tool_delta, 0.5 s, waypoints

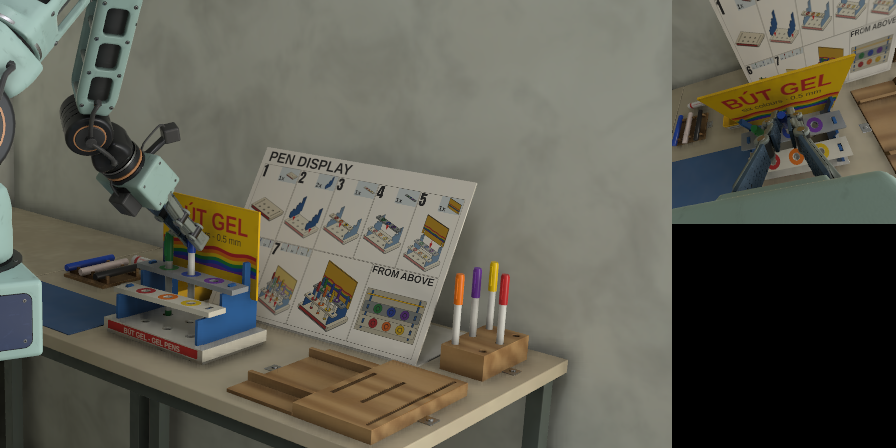R -204 421 1668, 45 68 57, 78 0 -62, 11. Base. Camera 567, 1 23 97, 100 -5 0

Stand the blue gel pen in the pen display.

R479500520500500500489 B500500500
